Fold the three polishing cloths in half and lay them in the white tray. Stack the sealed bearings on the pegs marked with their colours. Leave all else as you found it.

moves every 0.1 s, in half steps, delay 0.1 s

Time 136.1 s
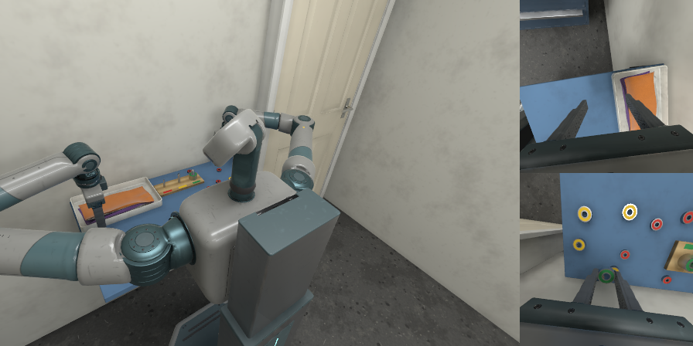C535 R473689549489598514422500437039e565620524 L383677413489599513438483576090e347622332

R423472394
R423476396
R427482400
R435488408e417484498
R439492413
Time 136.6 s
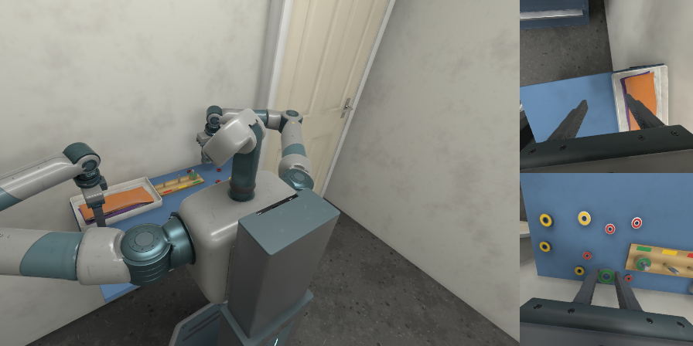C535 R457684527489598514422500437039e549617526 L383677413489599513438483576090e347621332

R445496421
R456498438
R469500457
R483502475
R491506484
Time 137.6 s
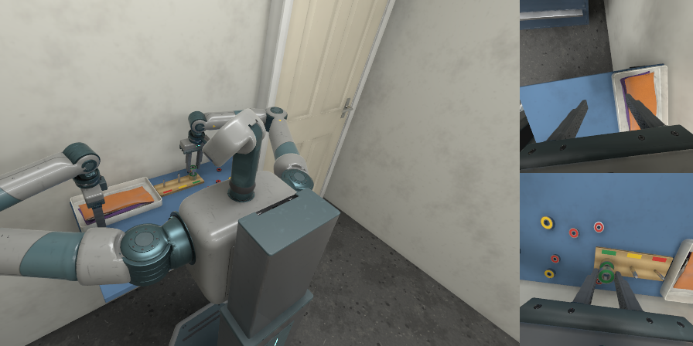C535 R444686510489598513422500437039e533616525 L383677413489598513438483576090e347622332

hold
R502500499
R502502499
R502504499
R502504499
R502506499
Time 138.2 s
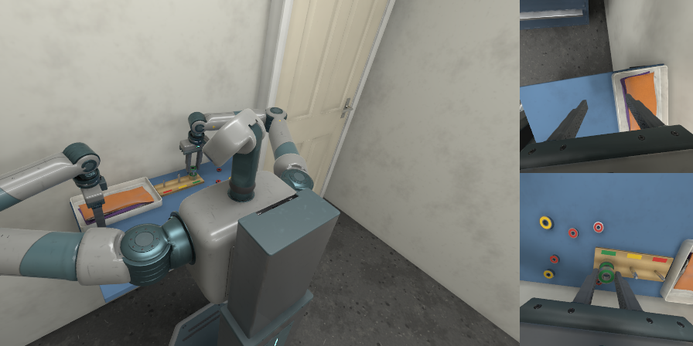C535 R444686510489598513422500437039e533616525 L383677413489599513438483576090e347622332

R502508499
R502508499
R502510499
R500512500
R500512500
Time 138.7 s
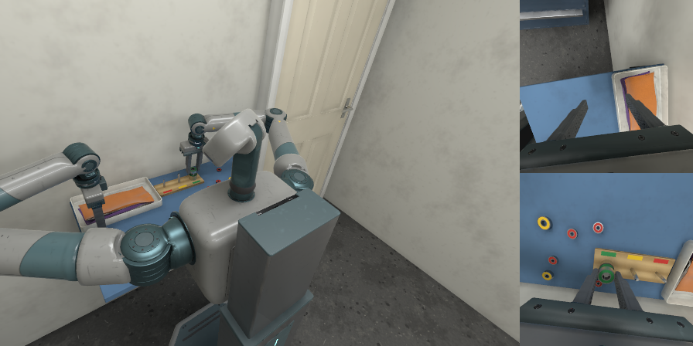C535 R444688510489599513422500437039e533617525 L383677413489598513438483576090e347622332

R500512500
R501512502
R501512502
R500510500
R500506500
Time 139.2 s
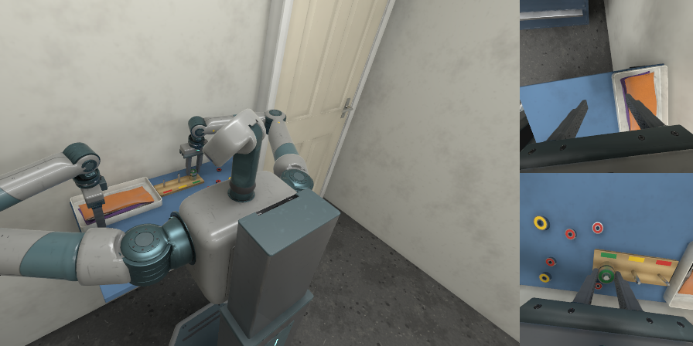C535 R444691510489599513422500437039e533619525 L383677413489598513438483576090e347622332

hold
hold
hold
R500500500500500500515
R500500500500500500513
hold
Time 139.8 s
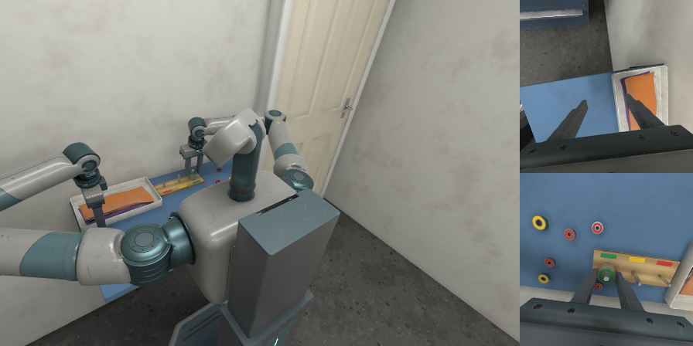C535 R444692510489599513422500437054e533620525 L383677413489598513438483576090e347622332

hold
hold
hold
R502486499
R502476499
R502468499
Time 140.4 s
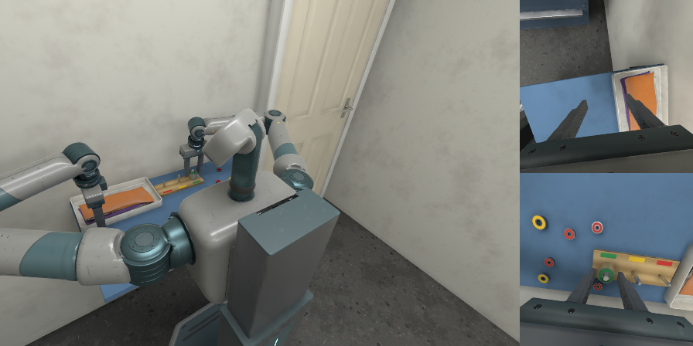C535 R444691510489599513422500437052e533620525 L383677413489599513438483576090e347622332

R504468498
R506466500
R512468502
R526476504
R544488507
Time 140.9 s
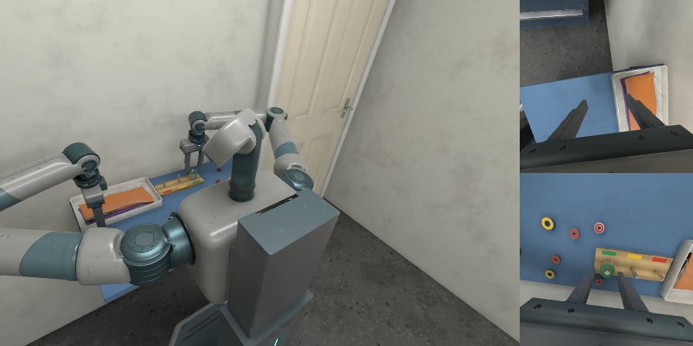C535 R445685510489599513422500437052e534616525 L383677413489599513438483576090e347622332

R566496511e565496505
R581502516
R588504517
R589508516
R592512518
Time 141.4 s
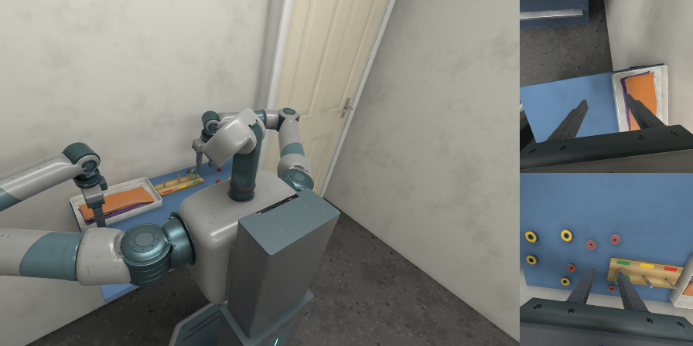C535 R459685513489598513422500437052e547616525 L383677413489599513438483576090e347622332

R594516517
R596520516
R594522517
R587522515e586514483
R578522515
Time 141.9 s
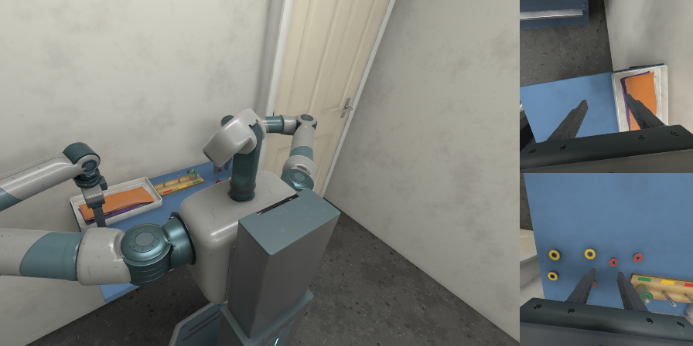C535 R479689517489598513422500437052e568620524 L383677413489598513438483576090e347622332

R566522511
R551522507
R535522505
R520522502
R511522500
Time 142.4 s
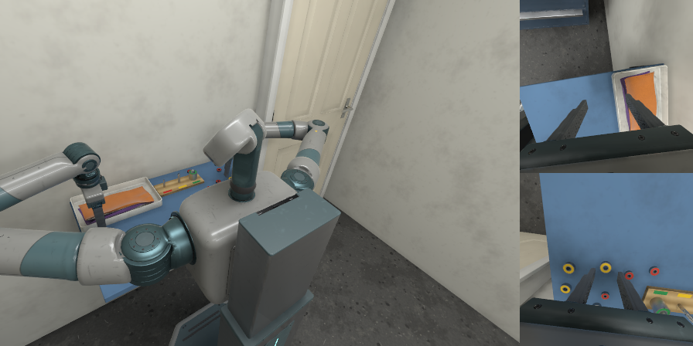C535 R490694519489599513422500437052e582622520 L383677413489598513438483576090e347622332

R504522498
R502518499
R502516499
R502512499
R501512497
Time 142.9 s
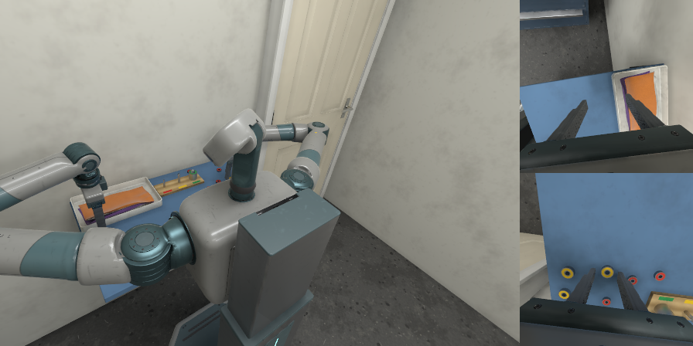C535 R491698519489599513422500437052e583625520 L383677413489599513438483576090e347622332

R499512498
R499512498
R500512500
R502510499
R502508499
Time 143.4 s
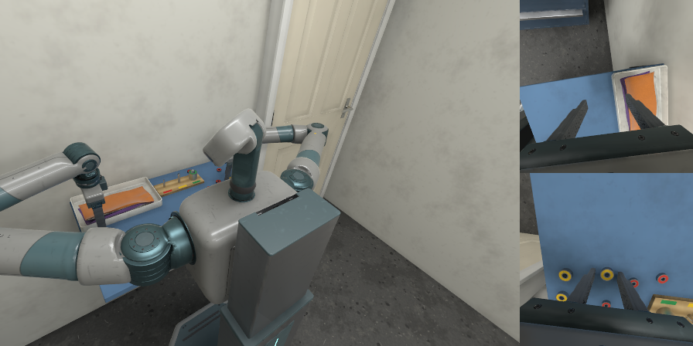C535 R491701519489599513422500437052e583626520 L383677413489599513438483576090e347622332

hold
hold
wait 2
R501500497500500500473
hold
hold
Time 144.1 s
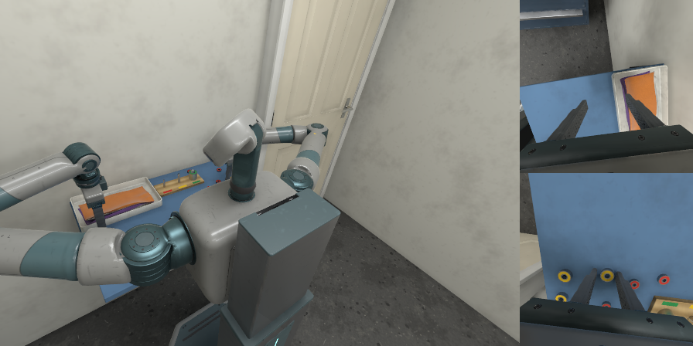C535 R491702519489599513422500437032e583626520 L383677413489598513438483576090e347622332

hold
hold
R502500499500500500493
R502500499500500500504
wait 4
R502490499
R502480499
R500470500
R499468498
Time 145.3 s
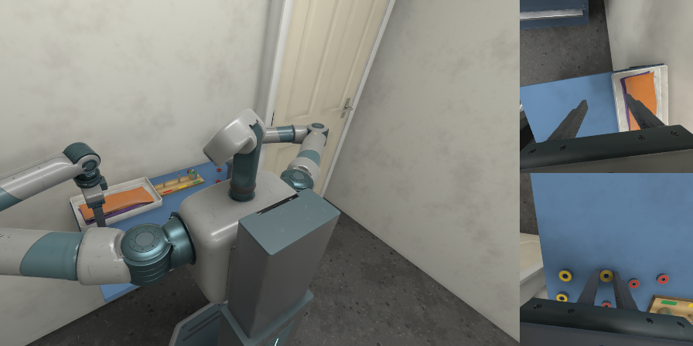C535 R491700519489599513422500437031e583626520 L383677413489599513438483576090e347622332

R491464495
R481462491e479476507
R461456484
R439454478
R416452470
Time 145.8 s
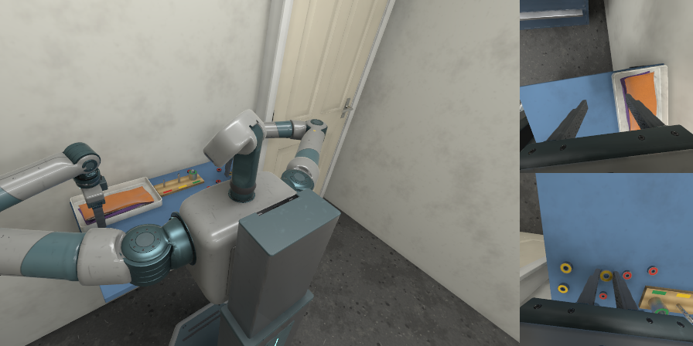C535 R487693518489599513422500437031e580622521 L383677413489598513438483576090e347622332

R400454464
R392458461
R390464460501500502500
R395474462e383474506
R400484464e390480501
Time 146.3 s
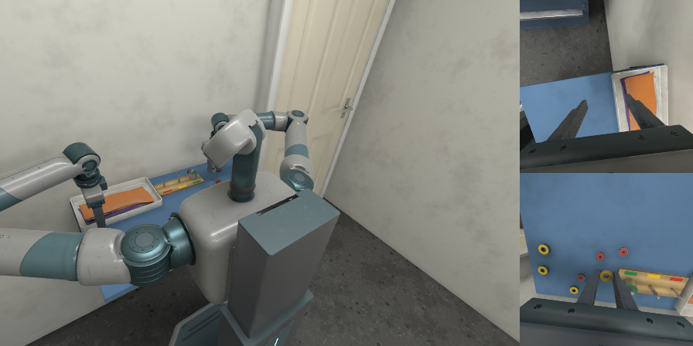C535 R466684510490599513422500437031e557617525 L383677413489599513438483576090e347622332

R403492465
R402496463
R403498465
R405498466
R418498470
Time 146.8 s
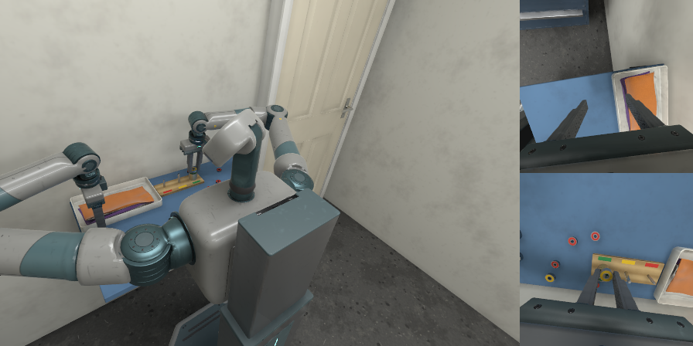C535 R444683503490599513422500437031e533613524 L383677413489599513438483576090e347622332

R433498474
R453498481
R469500489
R482502493
R490506496
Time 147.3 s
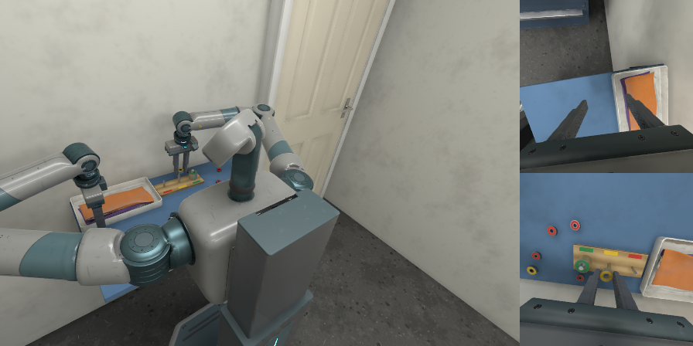C535 R432683499489599513422500437031e519614521 L383677413489598513438483576090e347622332

R494508496
R497508497
hold
R502502499
hold
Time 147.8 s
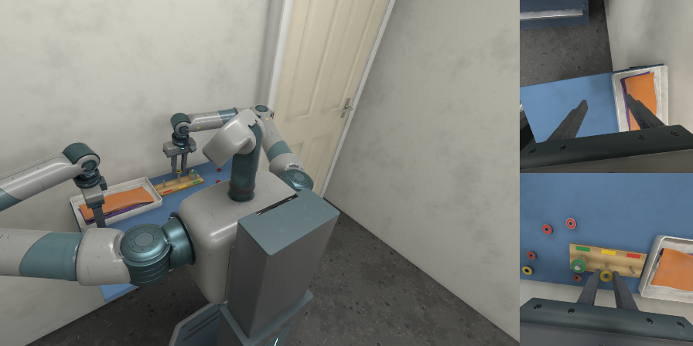C535 R430685498489599513422500437031e517615521 L383677413489598513438483576090e347622332

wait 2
R502500499
R503502501
R501504502
R503504501
R502506499
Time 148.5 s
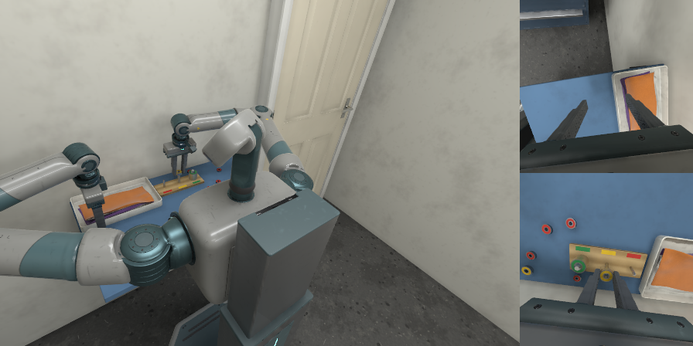C535 R430685499489598513422500437031e517615521 L383677413489599513438483576090e347622332

R502506499
R502508499
R502510499
hold
hold
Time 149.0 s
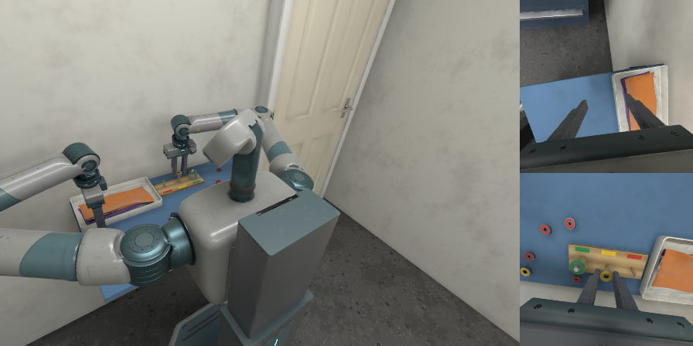C535 R430687498489599513422500437031e516616521 L383677413489598514438483576090e347622332

hold
hold
R501504502
R501510502
R501516502
R501518502
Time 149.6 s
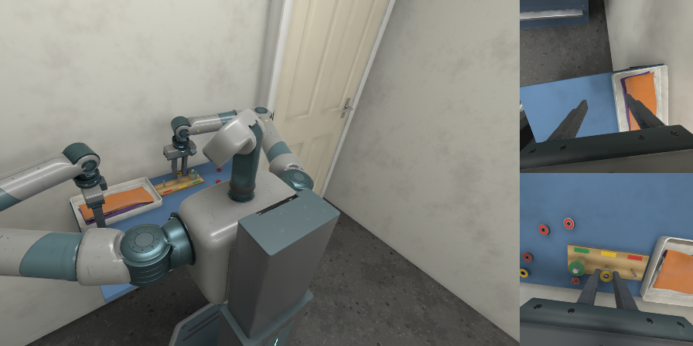C535 R430689498489599513422500437031e516617521 L383677413489598513438483576090e347622332

R501518502
R501516502
R501516502
R501516502
R501518502
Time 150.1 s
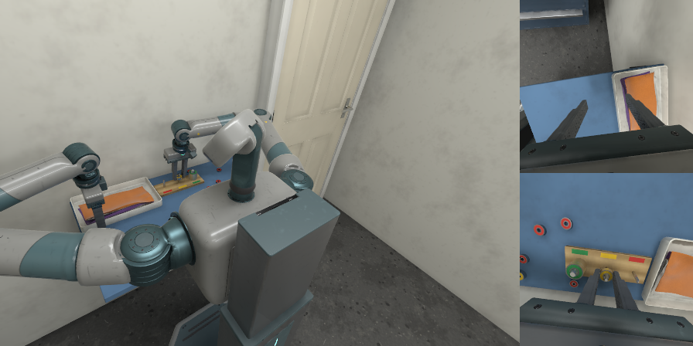C535 R430692498489599513422500437031e516619521 L383677413489598513438483576090e347622332

R501518502
R501518502
R501516502
R501516502e495502498
R501516502e495502498
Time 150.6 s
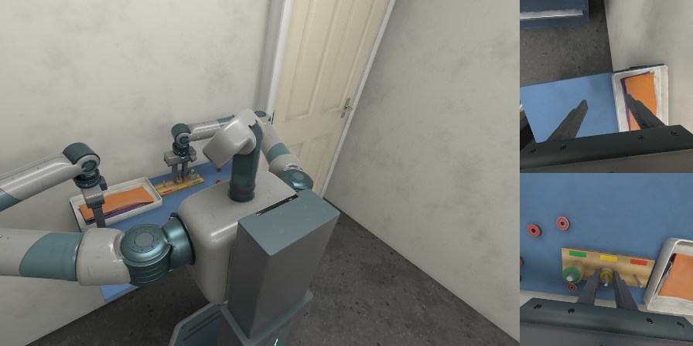C535 R430696498489599513422500437031e516622522 L383677413489598513438483576090e347622332

Re497502499
hold
hold
R501500502
R501502502
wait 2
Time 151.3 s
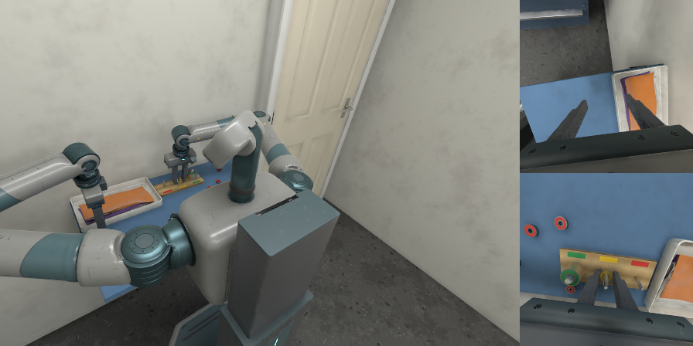C535 R430698498489599513422500437031e516622521 L383677413489598513438483576090e347622332

hold
R501500502500500500514
R501500502500500500513
hold
hold
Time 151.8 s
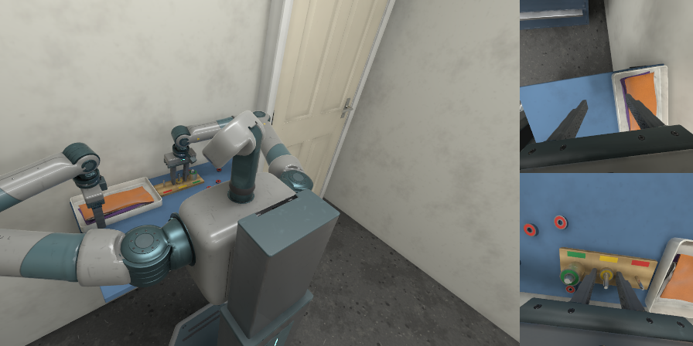C535 R430698499489599513422500437044e516622521 L383678413489599513438483576090e347622332

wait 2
R502486499
R502474499
R502464499
R502462499
R502460499
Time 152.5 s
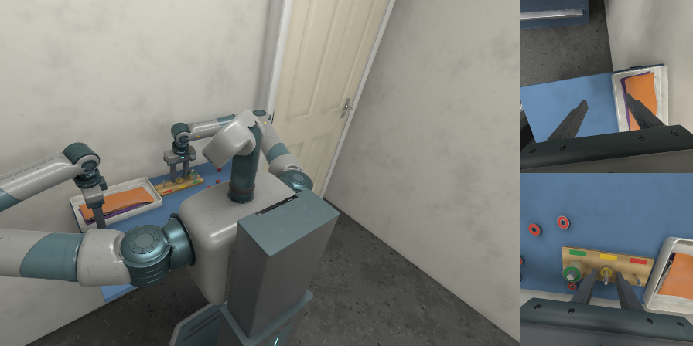C535 R430695499489599513422500437044e516620521 L383677413489599513438483576090e347622332

R502460499
R502460499
R504462500
R507462501
R510464504500500500505
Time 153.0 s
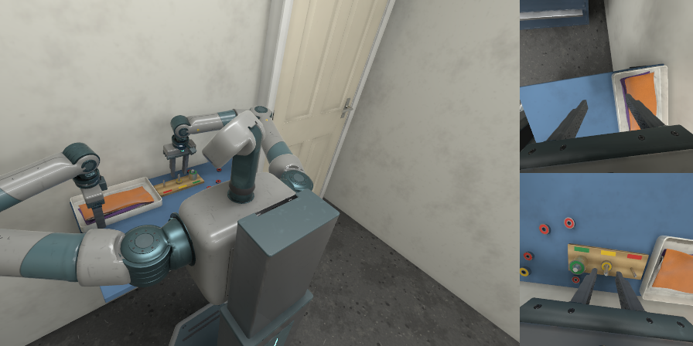C535 R430687498489599513422500437044e516616521 L383677413489599513438483576090e347622332

R522474510
R537486517
R557496528
R576500537
R590500544
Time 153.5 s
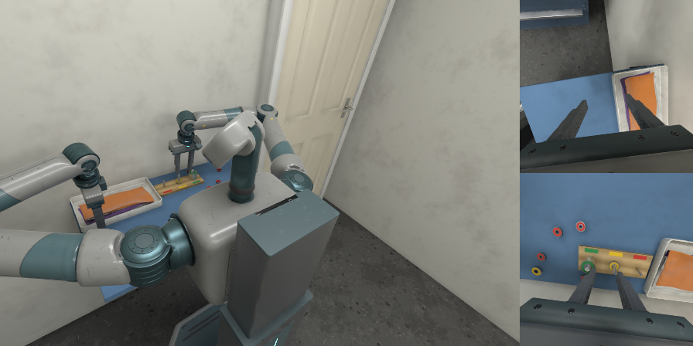C535 R437683502489599513422500437049e522614522 L383678413489599513438483576090e347622332

R598500547500500500503e604502515
R598500547
R596502546
R593504545
R591506546
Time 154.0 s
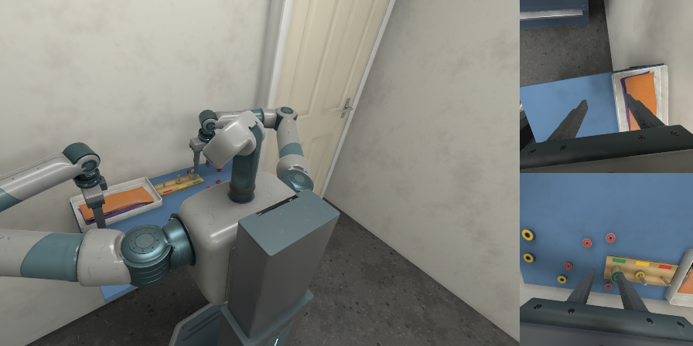C535 R457683512489598513422499437052e544614525 L383677413489598513438483576090e347622332

R594506547
R596508548
R599510549e602512485
R599512549
R599514549
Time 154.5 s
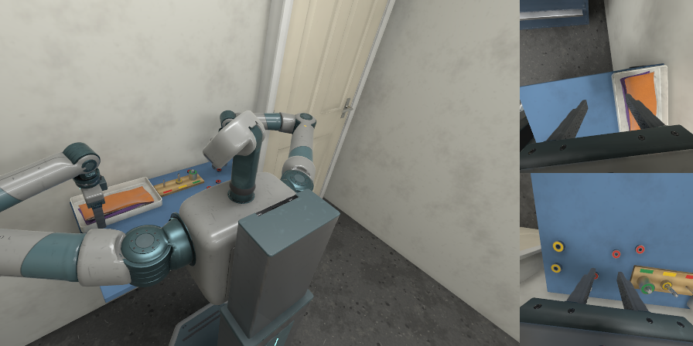C535 R477685522489598513422499437052e566618524 L383677413489599513438483576090e347622332

R597516546
R592518544
R587518541
R577518539
R569518534
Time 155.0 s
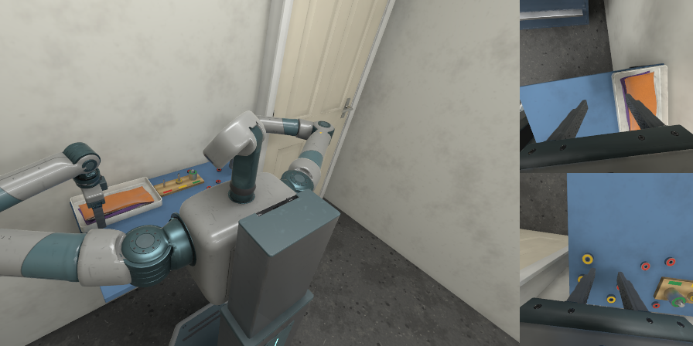C535 R496689532489599513422499437052e587622518 L383677413489598513438483576090e347622332

R557520528
R546520522502500499500
R532520515
R519520509
R510522502e506500498
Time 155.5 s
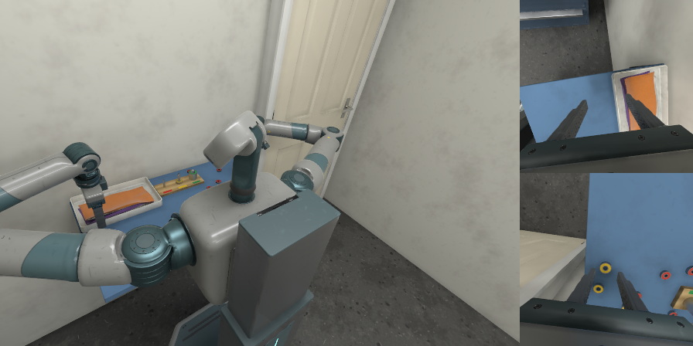C535 R507694538489598513422500437052e598625513 L383677413489598513438483576090e347622332

R504522500
R502518499
R502516499
R501514497
R499512498
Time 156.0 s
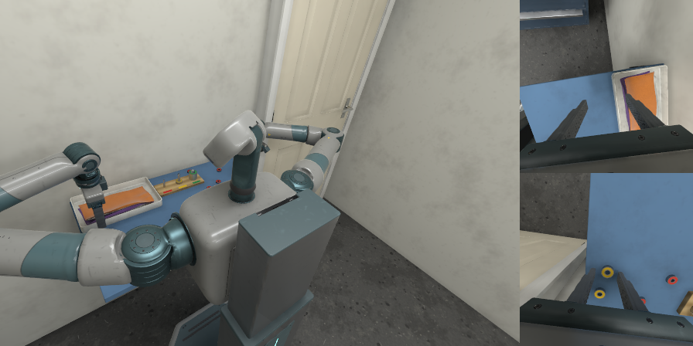C535 R508698538489598514422500437052e598626513 L383677413489598513438483576090e347622332

R499510498
R499510498
R502512499
R502512499
R502508499
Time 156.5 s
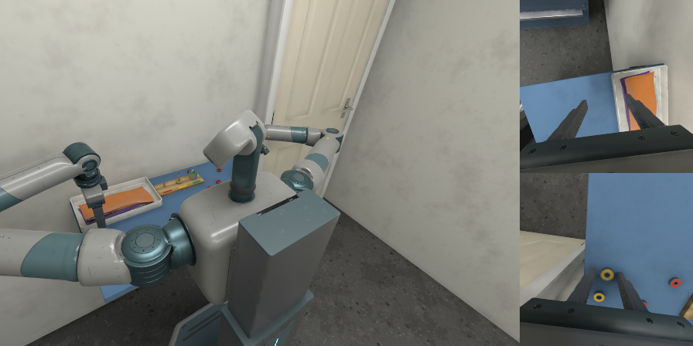C535 R508701538489598514422500437052e598627513 L383677413489599513438483576090e347622332

hold
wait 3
R501500497500500500473
hold
hold
hold
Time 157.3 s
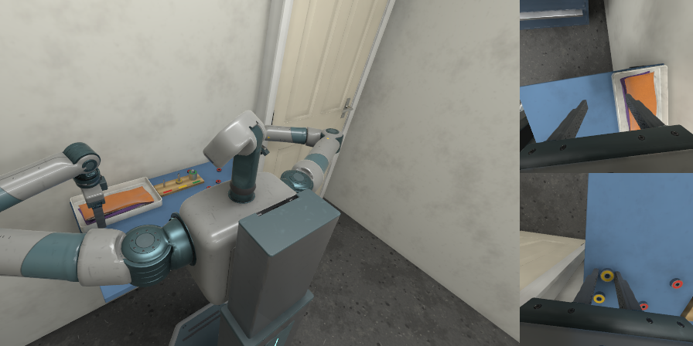C535 R508702538489598514422500437031e598627513 L383677413489598513438483576090e347622332

hold
R499500498500500500493
hold
R499500498500500500504
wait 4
R499488498
R499478498
R499468498
R501468497
R495468493
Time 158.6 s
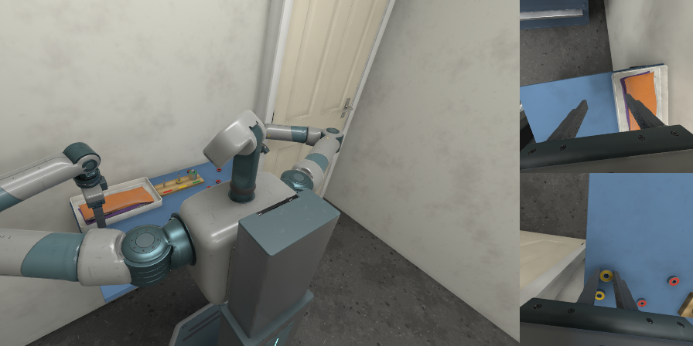C535 R507699538489598514422500437031e598627513 L383677413489599513438483576090e347622332

R485468491
R466466482
R450466473
R432466462
R418466454e416474533
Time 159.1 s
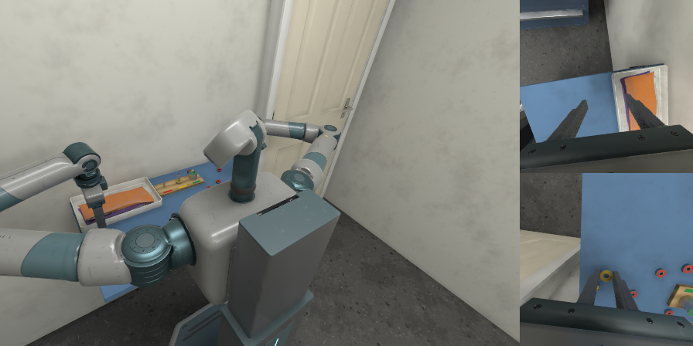C535 R502692535489598514422500437031e595625515 L383677413489598513438483576090e347622332

R404466447
R393468443
R387470439
R385474438
R386476440e377476522
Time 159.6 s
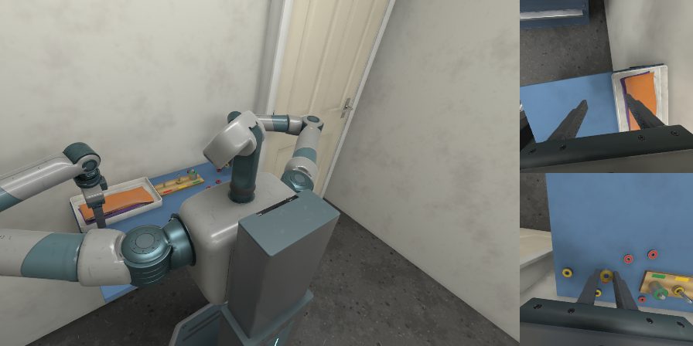C535 R480686524490599514422500437031e575619522 L383677413489599513438483576090e347622332

R390482440e374478514
R396486444e382482509
R404492447e386488503
R407496448e388490497
R406496448
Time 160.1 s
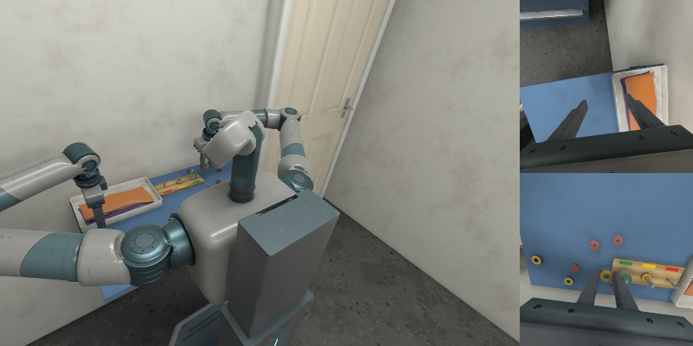C535 R457683512490599514422501437031e549615525 L383677413489599513438483576090e347622332

R405498449
R407498448
R416498455
R429498461
R449498472
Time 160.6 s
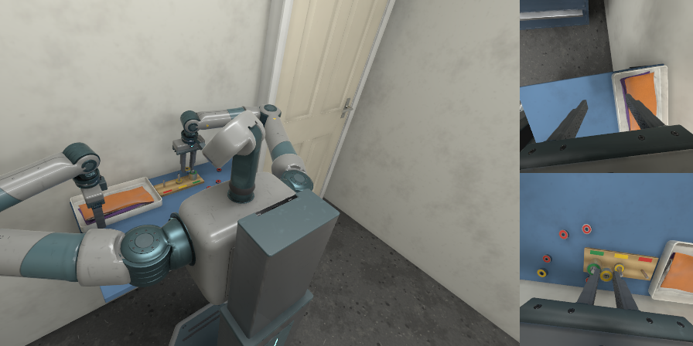C535 R437683502490599513422501437031e526613523 L383678413489599513438483576090e347622332

R468500481
R483502490
R489504494
R493506494
R496508495
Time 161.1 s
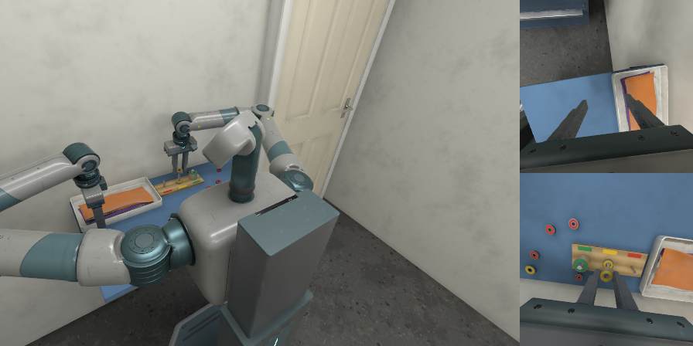C535 R431683499489598514422500437031e517614521 L383677413489598513438483576090e347622332

R499506498
hold
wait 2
R502500499
R502502499
R502504499
